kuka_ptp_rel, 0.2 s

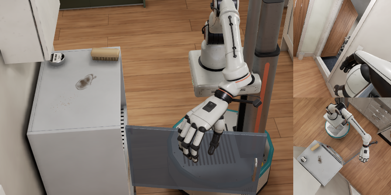R joints -86 31 69 -66 52 66, 240 799 1134, 17 32 -93, 78 54 33, 62, tips 21 25 176, 30 108 178, 6 108 178, -18 109 173, -40 112 155. Torso joints 488. Camera 417 1802 2332, 0 -74 -68, -100 5 -5

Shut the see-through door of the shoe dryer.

PTP_REL {A1 -0.58, A2 -4.44, A3 8.09, A4 -1.87, A5 -2.68, A6 3.56}
GRIP(61.8)
